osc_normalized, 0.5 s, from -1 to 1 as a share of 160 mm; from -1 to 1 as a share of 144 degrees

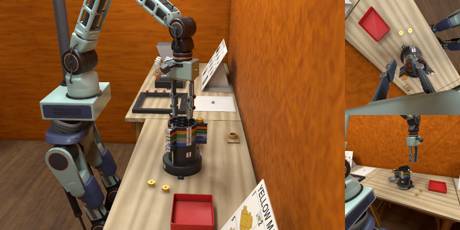R 456 -236 274, 0 -1 -100, -90 43 0, 44. Base. Camera 505 -1315 718, -7 92 -39, 100 7 -1

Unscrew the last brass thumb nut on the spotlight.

[0.328, 0.476, -0.058, -0.001, -0.001, -0.252, 0.36, 0.000, 0.000, 0.000]
